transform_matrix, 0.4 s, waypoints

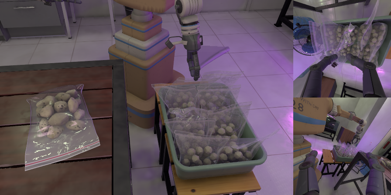R 391 -107 852, -34 94 -7, 86 34 37, 126, tips 0 -74 146, 0 74 147. L 393 566 746, 11 31 -94, -70 -65 -30, 22, tips 0 19 146, 0 -19 146. Camera 996 829 1225, -57 -46 -68, -62 78 0
right matrix: -0.373 0.863 -0.342 0.391 -0.069 0.342 0.937 -0.107 0.925 0.373 -0.068 0.852; gripper: 0.126; thumb: 0.000 -0.074 0.146; index: 0.000 0.074 0.147
left matrix: 0.707 -0.699 0.109 0.393 -0.692 -0.652 0.311 0.566 -0.146 -0.296 -0.944 0.746; gripper: 0.022; thumb: 0.000 0.019 0.146; index: 0.000 -0.019 0.146

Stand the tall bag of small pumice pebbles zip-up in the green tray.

right matrix: -0.373 0.863 -0.341 0.391 -0.068 0.341 0.938 -0.107 0.925 0.373 -0.069 0.852
left matrix: 0.707 -0.699 0.107 0.393 -0.692 -0.652 0.309 0.566 -0.146 -0.293 -0.945 0.746; gripper: 0.040; thumb: 0.000 0.029 0.146; index: 0.000 -0.027 0.146
